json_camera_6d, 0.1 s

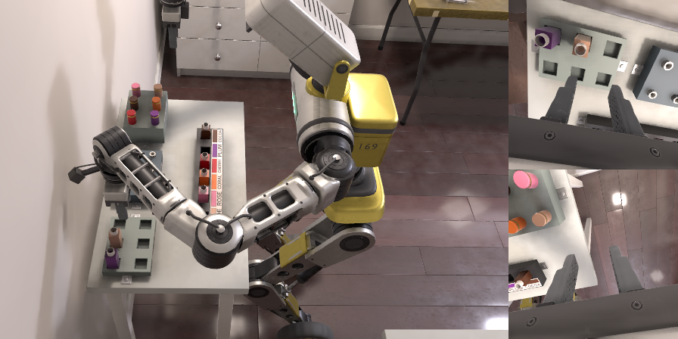R -232 -377 1536, -8 64 76, -3 -77 64, 40. L -299 83 1226, -7 64 77, -3 -77 64, 40. Base. Camera 1153, 8 -64 -76
{"right": {"position": [-0.232, -0.377, 1.536], "rotation": [-0.997, -0.027, -0.078, -0.029, -0.767, 0.641], "gripper": 0.040}, "left": {"position": [-0.299, 0.083, 1.226], "rotation": [-0.997, -0.020, -0.077, -0.033, -0.770, 0.637], "gripper": 0.040}, "base": [0.000, 0.000, 0.000]}

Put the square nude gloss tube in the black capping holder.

{"right": {"position": [-0.232, -0.377, 1.536], "rotation": [-0.997, -0.027, -0.078, -0.029, -0.768, 0.640], "gripper": 0.040}, "left": {"position": [-0.326, 0.125, 1.240], "rotation": [-0.996, -0.026, -0.081, -0.031, -0.767, 0.640], "gripper": 0.040}, "base": [0.000, 0.000, 0.000]}
